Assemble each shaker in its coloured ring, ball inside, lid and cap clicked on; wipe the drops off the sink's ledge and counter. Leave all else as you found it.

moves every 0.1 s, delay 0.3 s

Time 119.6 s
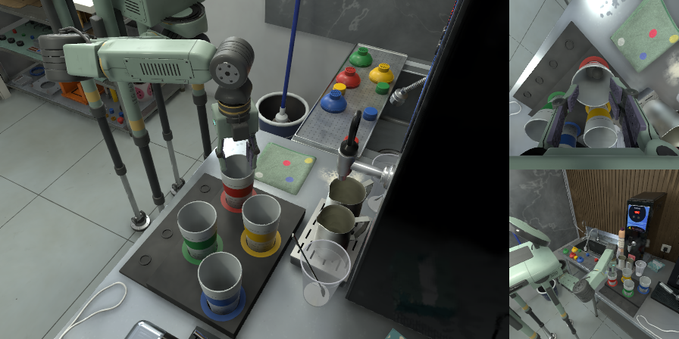C547 R491650399500600500596500529052e405602425

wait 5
R501492501
R503485505500502500504
R511485516500506500500
R520491528500510500500e513498492
R528500538500513500500e518499489
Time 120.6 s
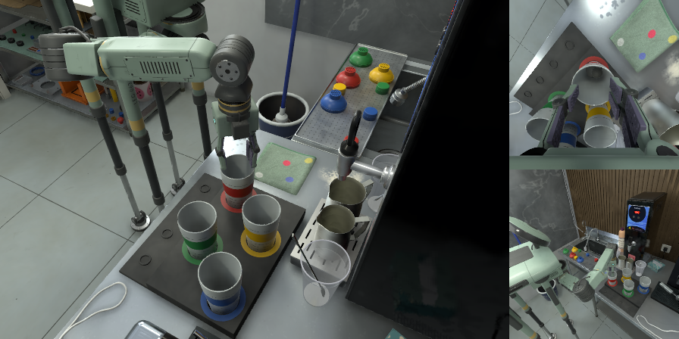C547 R491648400500600500596500529052e406601426

R531507543500515500500e522501487
R532510547501516500500e527501486
R533510547501516500500e531504483
R533510547501516500500e536503483
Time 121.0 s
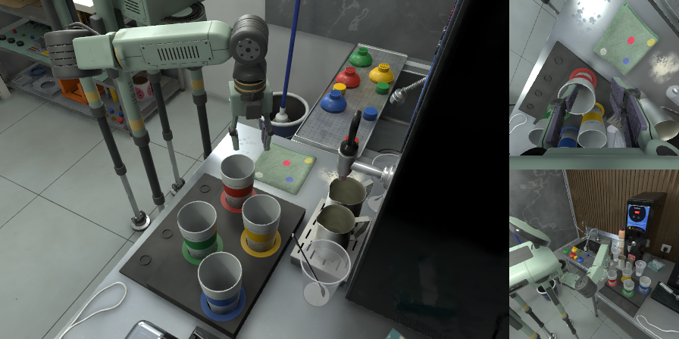C547 R500646412500600499599500513056e410599424

R533511546500516500500e540504483
R533511546500516499500e544505485
R533511547501516499500e550510485
R533510546501516499500e552505490
